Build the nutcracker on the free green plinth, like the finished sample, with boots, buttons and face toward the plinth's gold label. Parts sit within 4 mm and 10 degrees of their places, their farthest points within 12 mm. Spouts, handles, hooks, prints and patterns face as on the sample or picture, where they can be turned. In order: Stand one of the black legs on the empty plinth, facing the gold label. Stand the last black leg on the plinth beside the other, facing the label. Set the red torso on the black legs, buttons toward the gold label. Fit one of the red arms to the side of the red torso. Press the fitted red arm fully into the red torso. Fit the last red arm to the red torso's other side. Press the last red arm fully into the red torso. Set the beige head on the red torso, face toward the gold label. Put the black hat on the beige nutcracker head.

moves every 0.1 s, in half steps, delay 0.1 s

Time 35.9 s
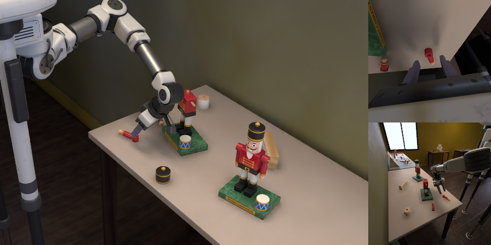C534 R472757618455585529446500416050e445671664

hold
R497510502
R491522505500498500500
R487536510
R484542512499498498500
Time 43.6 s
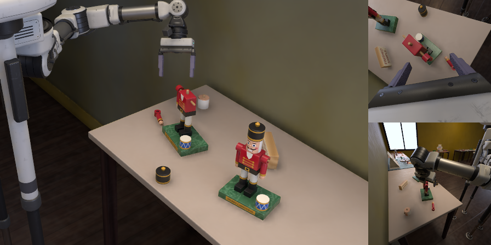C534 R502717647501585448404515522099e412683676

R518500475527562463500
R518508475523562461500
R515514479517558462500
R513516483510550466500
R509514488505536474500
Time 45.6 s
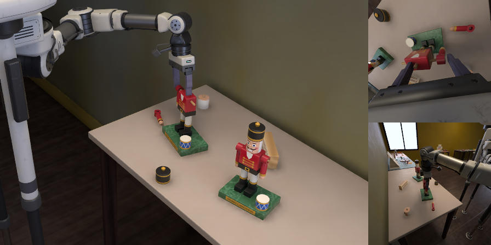C534 R508725636510597479457523587079e417684675

R499508498
R501508497501500502493
R501508495
R501508495501498502494
R501508495
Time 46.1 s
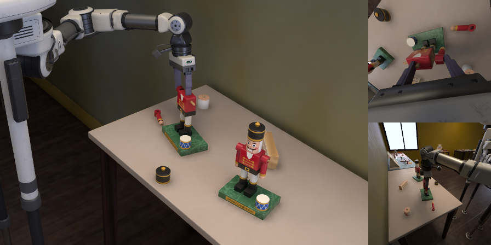C534 R508725635510597479457523587071e418684675

R502508496501500502493
R501508495
R501508495
hold
R501508497500498500494
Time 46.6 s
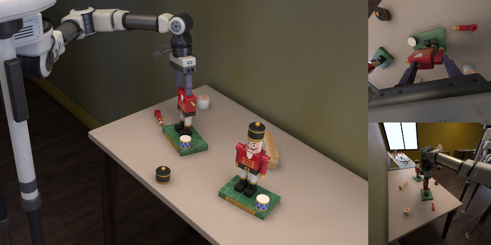C534 R509725634510597480457523587064e419683675

hold
hold
R500500500500500500500
hold
hold
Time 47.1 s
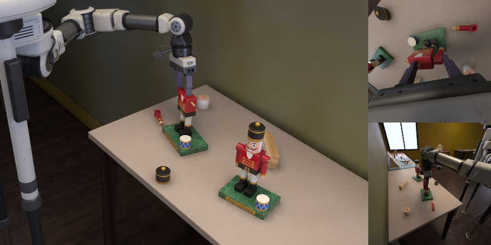C534 R509725634510598481456522587064e419683675

R502502499
hold
R500500500500500500500
hold
hold
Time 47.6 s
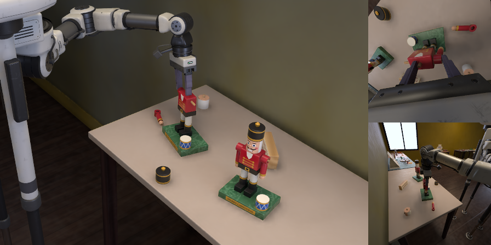C534 R509724634510598481456521587059e419682675

hold
hold
R501504502500500500506
hold
hold
hold
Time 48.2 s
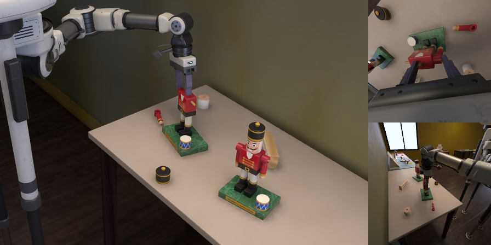C534 R509724634511598481456522587065e419682675

R498504501497500499513
R497504502491500496500
R498504501486500492500
R502508499479500489500
R502508496480502491496
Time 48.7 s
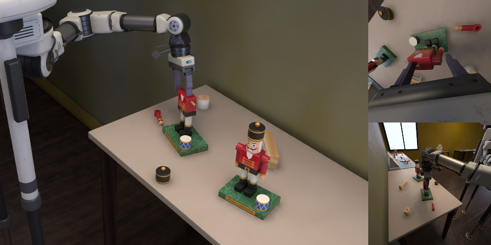C534 R509725634514596474457530585078e416686675

R501508497
R501508497499500498493
R500508500
R499512503504500502495
R501510502502500503500
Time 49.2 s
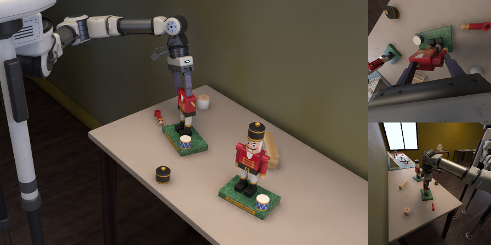C534 R509726633518593467459538583069e413691675

R500510500501500502494
hold
R500512500501500502490
R500510500501500502490
R502510499501500502490
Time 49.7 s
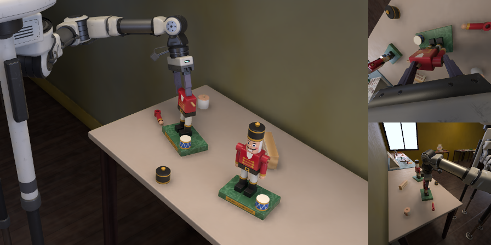C534 R509726633518592466459539583066e413691675

R501510497
R501510497502498503500
hold
R499510498501500502500
hold
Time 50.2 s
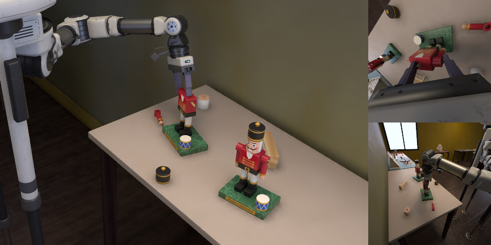C534 R509726633518592466458538582066e413691675

hold
R500502500500500500500
hold
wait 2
R500500500
hold
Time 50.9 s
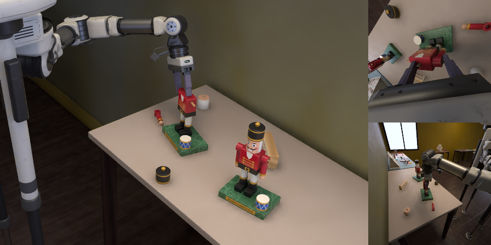C534 R509726633518592466458538582066e413691675

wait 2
R500500500500500500510
hold
R500500500500500500506
R500500500497502499500
R500498500493502497506
R499494503
R498492504
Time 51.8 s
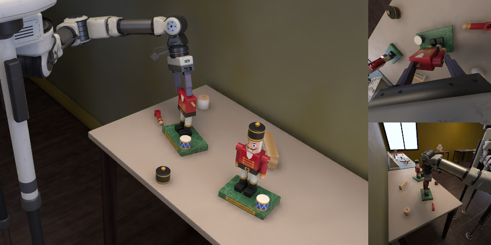C534 R509726633519591464459540582072e413692675

R499494503
hold
hold
hold
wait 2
R499490503499498503500
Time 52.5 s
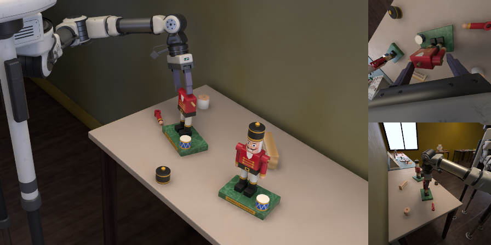C534 R509725633519591463460541582081e412692675

R495478508499494505495
R485466518498484513500
R475466532497470523486
R462484546495456534500
R452508557489446539487
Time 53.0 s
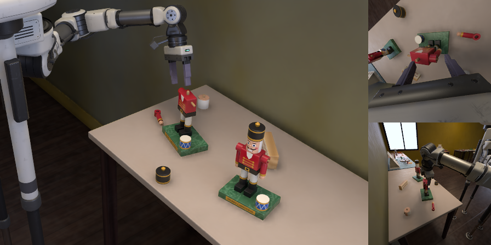C534 R505718638514592464442537573068e412687676

R445542563482442544500
R441570566476440542494
R447586562470442539500
R452590557465444535500
R460594554462446530500
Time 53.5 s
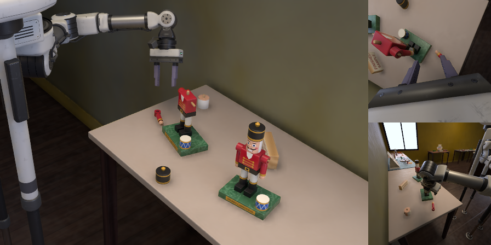C534 R491733655502586448405517525053e402690677

R465594551461446524500
R476588542463452515500
R486576534467460511497
R495556522475472506500
R499536514485482502500
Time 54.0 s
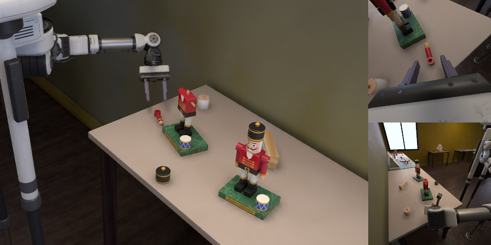C534 R484756666516565426402501480053e394708672

R501516506
hold
R502500499500500500500
hold
R500500500
hold
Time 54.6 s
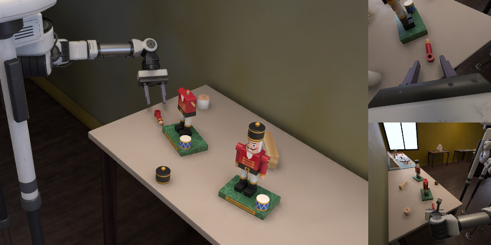C534 R485759667520561424403499474050e393712671

hold
R502506492
R504514484502500499500
R507522473
R508526467
R507524473
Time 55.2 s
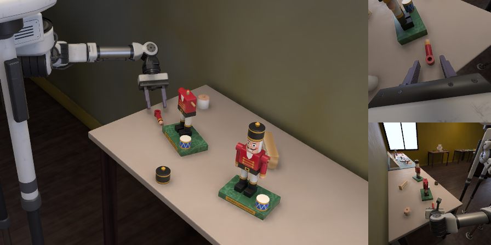C534 R486762663520562424403500474050e393714670

R506516483
R502506492
hold
hold
R500500500500500500460
R500500500500500500460
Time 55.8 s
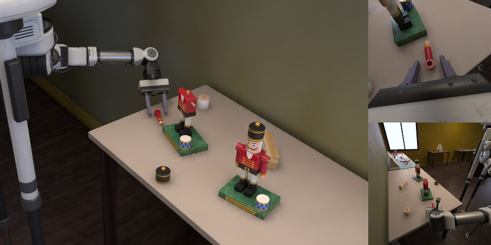C534 R487765660520562424403500474050e393716669

R500500500500500500460
hold
R500500500500500500465
hold
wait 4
R500490500503500501500
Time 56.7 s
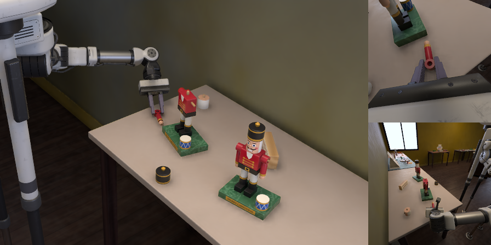C534 R487765660520562424403500474024e393716669

R499476498507498500500
R501452490518498503500
R502434476527496507500
R506422456539496511500
R510420438546494514500
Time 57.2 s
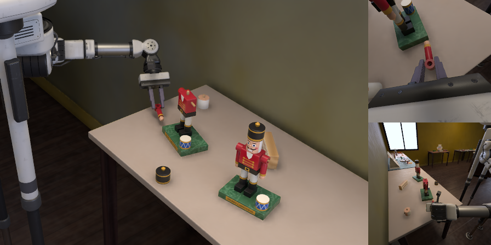C534 R487756657520571433404501473024e389709671

R515424421550494517500
R520432409552492517500
R525442401552492517500
R528448399551492518500
R533452399549492520500
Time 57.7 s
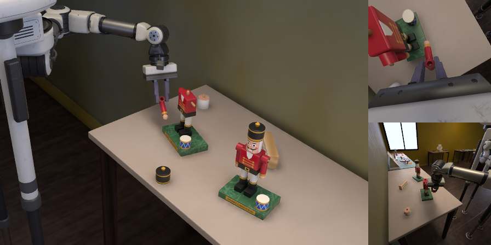C534 R491737636510596473406501467024e399682678

R540454399552494520500
R545460400552494520500
R554466407552492520500
R565480430550492521500
R575492457550494521500
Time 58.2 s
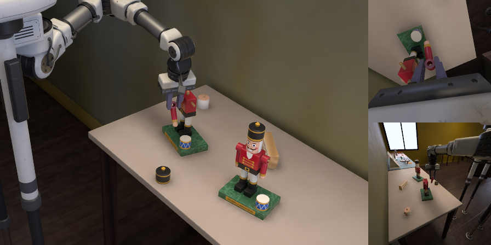C534 R502726610492598520408500461024e444656662

R572506492545494520500
R561514520538496517500e574494406
R541518534529496513500e544494437
R526512531519498508500
R511508519
